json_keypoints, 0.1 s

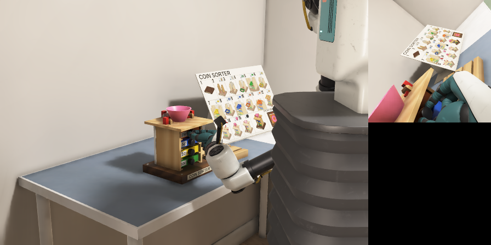R 298 -509 139, 72 -69 2, -69 -72 0, 5, tips 16 33 124, 15 62 125, 7 45 63, -11 43 56, -22 42 51. Base. Camera 349 850 516, -1 -97 -24, -100 2 -1
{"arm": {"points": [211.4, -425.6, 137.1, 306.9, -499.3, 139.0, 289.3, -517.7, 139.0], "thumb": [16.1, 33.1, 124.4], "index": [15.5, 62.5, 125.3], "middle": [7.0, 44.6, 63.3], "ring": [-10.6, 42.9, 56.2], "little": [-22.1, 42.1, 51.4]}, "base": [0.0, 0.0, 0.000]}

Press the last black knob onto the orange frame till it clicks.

{"arm": {"points": [216.0, -429.6, 137.8, 309.6, -505.3, 139.8, 295.8, -519.8, 139.8], "thumb": [19.1, 67.1, 108.4], "index": [22.0, 30.0, 109.8], "middle": [6.9, 44.3, 63.2], "ring": [-10.8, 43.1, 55.8], "little": [-21.5, 41.3, 51.9]}, "base": [-0.1, 0.1, 0.000]}
